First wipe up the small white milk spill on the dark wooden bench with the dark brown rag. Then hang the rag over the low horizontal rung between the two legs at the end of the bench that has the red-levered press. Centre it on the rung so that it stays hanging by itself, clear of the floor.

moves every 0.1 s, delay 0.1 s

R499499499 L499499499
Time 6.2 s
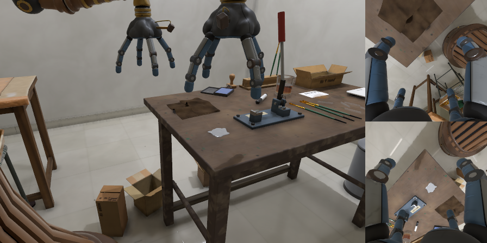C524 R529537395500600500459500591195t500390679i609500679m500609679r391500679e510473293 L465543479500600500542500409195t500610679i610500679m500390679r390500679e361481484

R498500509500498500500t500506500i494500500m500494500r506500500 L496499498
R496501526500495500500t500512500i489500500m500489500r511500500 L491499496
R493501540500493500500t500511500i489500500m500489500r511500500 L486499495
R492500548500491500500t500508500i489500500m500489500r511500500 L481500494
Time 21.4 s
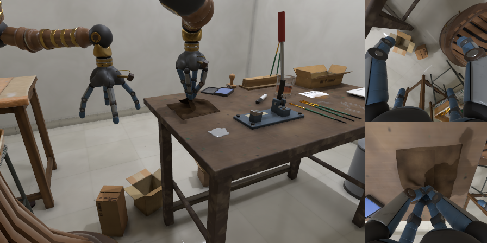C524 R509573484500600500406500535000t500492681i510498684m498511684r491500683e500484381 L427584468500600500542500409195t500610679i610500679m500390679r390500679e323510477

hold
hold
hold
hold
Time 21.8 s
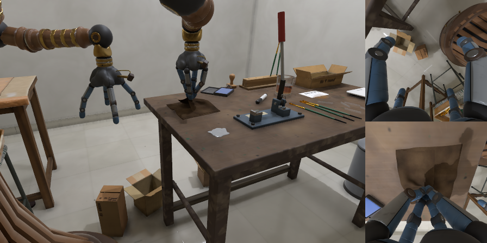C524 R509573484500600500406500535000t500492681i510498684m498511684r491500683e500484381 L427584468500600500542500409195t500610679i610500679m500390679r390500679e323510477

hold
hold
hold
hold
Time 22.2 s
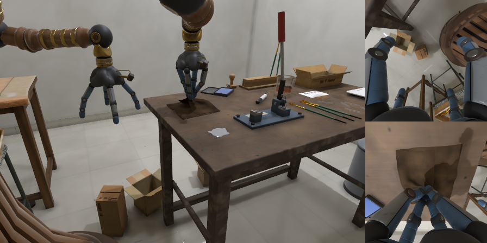C524 R509573484500600500406500535000t500492681i510498684m498511684r491500683e500484381 L427584468500600500542500409195t500610679i610500679m500390679r390500679e323510477

hold
hold
R501500485e510502490
R504502471e520509474
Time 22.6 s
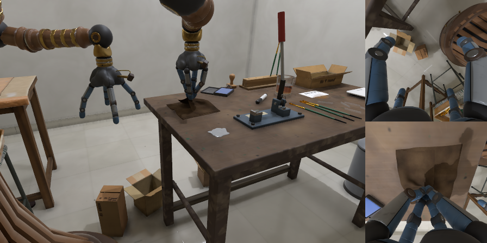C524 R509573482500600500406500535000t500492681i510498684m498511684r491500683e502485379 L427584468500600500542500409195t500610679i610500679m500390679r390500679e323510477

R507504460e524516464
R508505455e523517460
R510507452499500501500
R512509453
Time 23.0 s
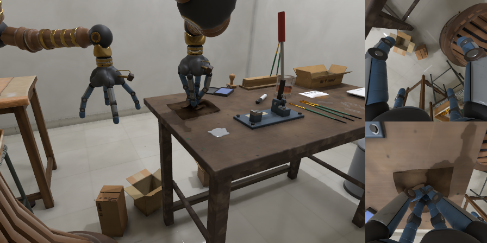C524 R513575464500600501406500535000t500492681i510498684m498510684r491500683e513492360 L427584467500600500542500409195t500610679i610500679m500390679r390500679e323510477

R513510456
R514509460499499500500
R513507464
R512506466498500500500e508505474
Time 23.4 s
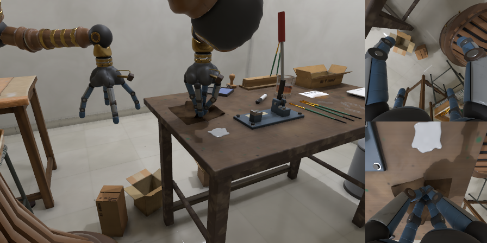C524 R519579447500600501406500534000t500492681i510498684m498510684r491500683e517499342 L427584468500600500542500409195t500610679i610500679m500390679r390500679e323510477

R513505469
R513505470
R512505471
R512505472
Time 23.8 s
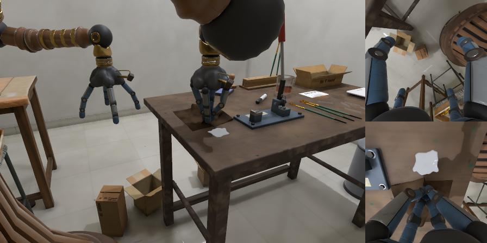C524 R524579435500600500406500534000t500492681i510498684m498510684r491500683e520501330 L427584468500600500541500409195t500610679i610500679m500390679r390500679e323510477

R512504472
R512504471
R512504471e503500479
R512504471498500500500e504498480
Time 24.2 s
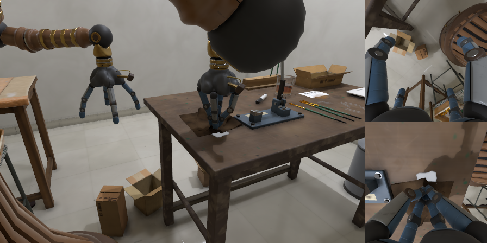C524 R529579423500600500406500535000t500492681i510498684m498510684r491500683e521502319 L427584467500600500542500409195t500610679i610500679m500390679r390500679e323510477

R512504471
R512504471
R512503471
R513504471
